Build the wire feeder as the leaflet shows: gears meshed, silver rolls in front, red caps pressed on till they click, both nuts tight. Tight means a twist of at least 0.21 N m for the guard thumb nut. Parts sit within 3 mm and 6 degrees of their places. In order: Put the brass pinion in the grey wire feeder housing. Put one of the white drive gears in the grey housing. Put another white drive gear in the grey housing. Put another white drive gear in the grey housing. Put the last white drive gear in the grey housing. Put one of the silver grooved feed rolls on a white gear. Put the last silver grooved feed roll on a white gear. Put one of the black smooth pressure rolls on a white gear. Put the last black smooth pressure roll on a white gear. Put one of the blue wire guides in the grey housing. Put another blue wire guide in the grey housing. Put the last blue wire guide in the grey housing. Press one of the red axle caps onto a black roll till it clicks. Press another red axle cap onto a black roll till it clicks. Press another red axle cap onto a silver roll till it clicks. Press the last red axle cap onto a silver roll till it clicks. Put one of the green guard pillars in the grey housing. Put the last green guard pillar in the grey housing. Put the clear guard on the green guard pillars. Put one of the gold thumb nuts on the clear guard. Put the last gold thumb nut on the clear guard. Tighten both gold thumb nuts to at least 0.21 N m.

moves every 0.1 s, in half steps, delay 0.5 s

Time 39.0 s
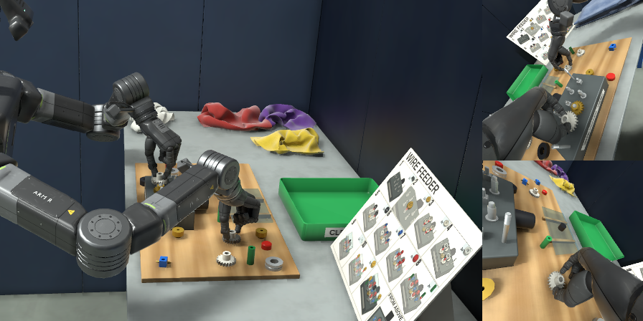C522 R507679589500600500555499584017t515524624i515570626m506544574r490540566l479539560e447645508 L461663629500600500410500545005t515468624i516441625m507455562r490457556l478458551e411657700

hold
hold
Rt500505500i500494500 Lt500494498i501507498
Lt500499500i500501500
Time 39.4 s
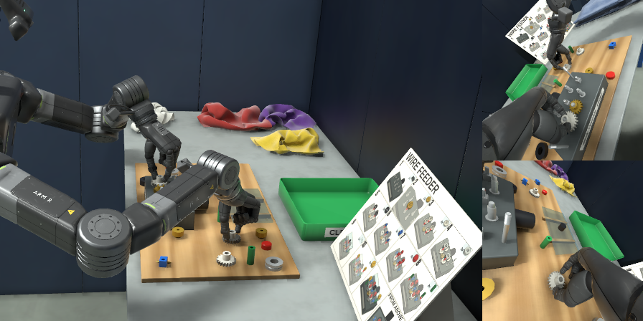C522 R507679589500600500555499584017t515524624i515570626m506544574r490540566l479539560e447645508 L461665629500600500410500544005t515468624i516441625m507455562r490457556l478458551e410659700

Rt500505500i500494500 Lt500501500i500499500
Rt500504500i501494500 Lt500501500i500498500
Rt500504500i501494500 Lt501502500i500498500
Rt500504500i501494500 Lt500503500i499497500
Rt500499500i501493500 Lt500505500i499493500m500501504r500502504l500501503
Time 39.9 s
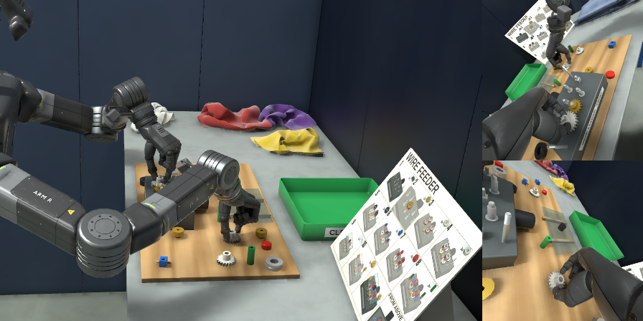C522 R507679589500600500555499584014t515526624i515567626m506544574r490540566l479539560e447645508 L461666629500600500410500545005t515468624i516441625m507455562r490457556l478458551e410659700

Rt500504499i500495498 Li499492500
Rt501510497i501490496m500500498r500500498l500500498 Lt500502500i499491500m500501508r500502507l501502506
Rt502517495i502488495m500500497r500500497l501500497 Li500495500m500500505r500500504
Rt502517495i502487495 Li501500500m500499504r500500504l500500503
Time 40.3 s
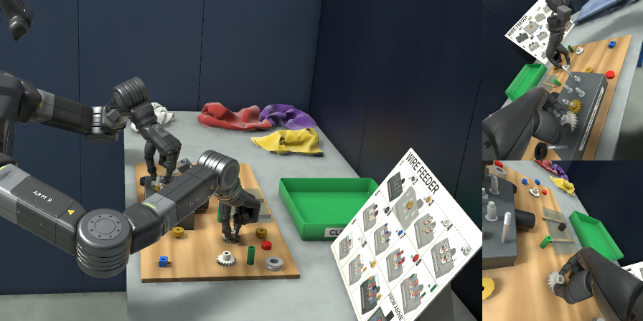C522 R507678589500600500555499584007t515531625i516561626m506544574r490540566l479539560e447645508 L461666629500600500410500545009t515470624i516439625m507455562r490457556l478458551e410659700

Rm500500497r500500497l501501497 Li500502500m500500502l500500502
Rm500500497r500500497 Lm500500502r500500502
Rm500500497l501500498 Lm500500502r500500502
R498486500500502502500m500500497r500500497l500500498 L498488500i500501500m500500502l501500501
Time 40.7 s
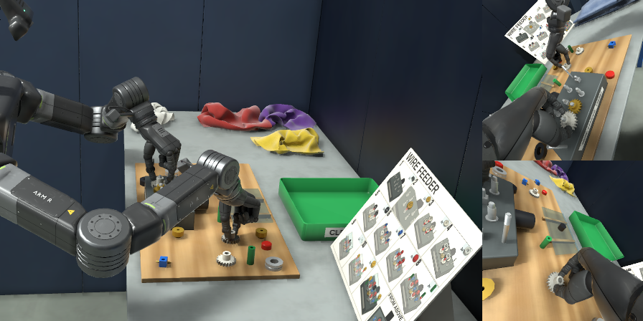C522 R507679589500600500555499584006t515530625i516558625m506544573r490540565l478539559e447645508 L461666629500600500410500545016t515475624i515430625m507456569r490459561l478460555e410659700

R498468500 L498468500500498498500r500501501
R493442505500504500500t501513496i502489496m500500497r500501497l500500498 L503446507t500501500i500499500r500501501
R484424509498506500500t501509498i501493498m500500497r500501497l500501498 L512430519i500499500m499500501l500500501
R470410516498508500500t501507498i501494498r500501498e511456504 L527426536500498500500
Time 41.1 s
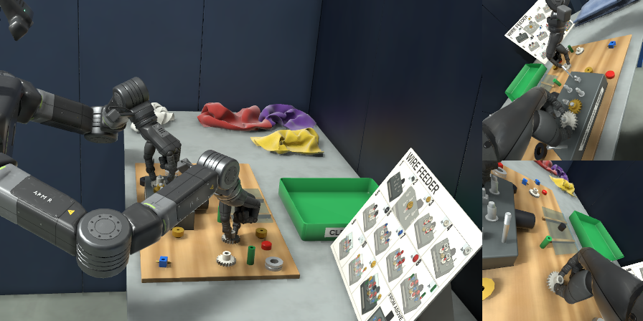C522 R507679589500600500555499584005t515531624i516558625m506544569r490540561l479540555e447645508 L461666629500600500410500545016t515475624i515431625m507456572r490459565l478461558e410659700

R454408525500506500500r499501499e509454504 L543434556
R438416534500506500500e509460506 L554450571
R423426543500506500500t501509498i501492498r500501500e510466510 L563466581498498500500
R412446549500506500500t501510497i501490497m500500499l500501500 L564486583
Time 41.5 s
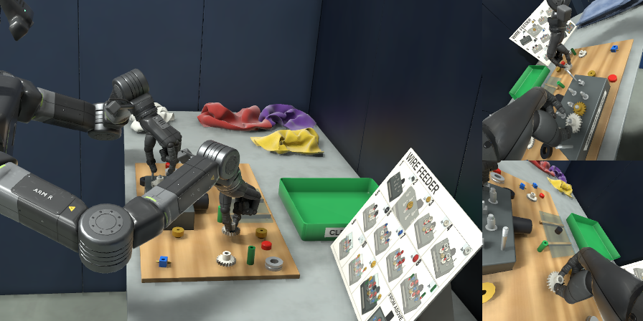C522 R506669589500600500557500582005t515532624i516559626m506545566r490541558l479540553e448641509 L462657631500600500410500544017t515475624i515431625m507456574r490460566l479461559e413654700

R405462551500506500500t502512497i502489497r500501499 L566502586500498500500
R403480553500508502500t501513496i502487495l500501499 L564518583
R400496554500508502500t501514496i502486495m500500499 L563534579500496498500
R410514548500506500500t501515496i502485495r500501499 L554552571
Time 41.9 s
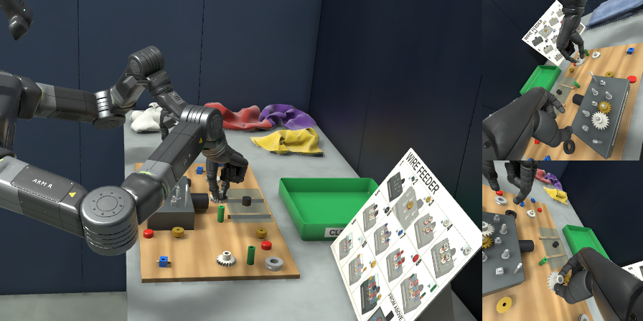C522 R494652595500600500561500579005t515531624i516559626m506545565r490542557l478541552e450633510 L472646644500600500410500543017t515475624i515431625m506456574r490460566l479461560e413647703

R427530537500506500500t502515495 L546570561
R452538524500506502500 L536578544502498498500
R473540513500504502500 L523576525
R489530504500504500500t502510497i502490496 L510562510
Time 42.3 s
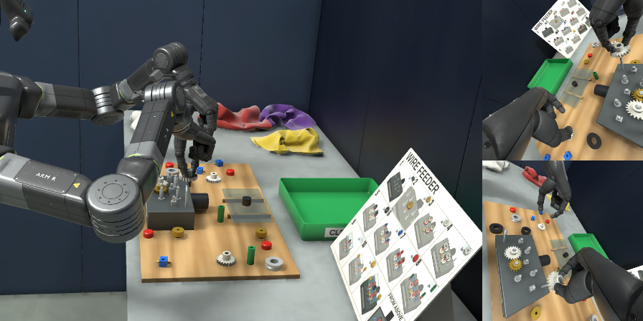C522 R475648606500600500565500576005t515532624i516559626m506545564r490543556l478542551e452630515 L486650662500600499409500542017t515475624i515431625m506456574r490460566l479461560e411646706

Rt501506499i501493498 L501548504500498500500
R498500498500500500500m500500501r500499501l501500501 L498530500
Rt501507498l501499501 L498514498
R498498498i501493498m500500502
